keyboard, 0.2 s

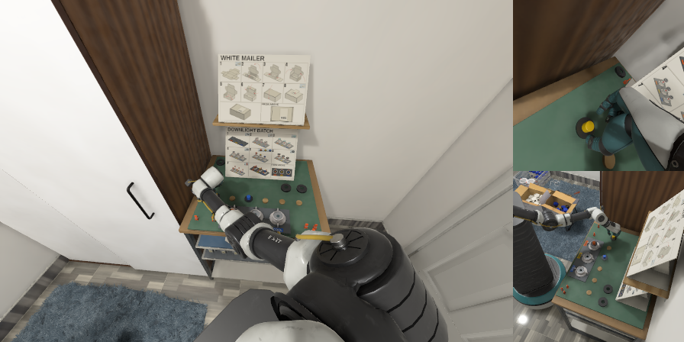R -221 685 601, 0 100 0, -26 0 97, 26, tips 15 18 124, 15 75 125, 6 44 74, -10 40 66, -22 39 60. Base. Head -43 42. Camera 754, 0 67 74, 100 0 0

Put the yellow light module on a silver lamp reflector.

> f13 s1 x6 thumb 0 1 0 index 0 -3 0
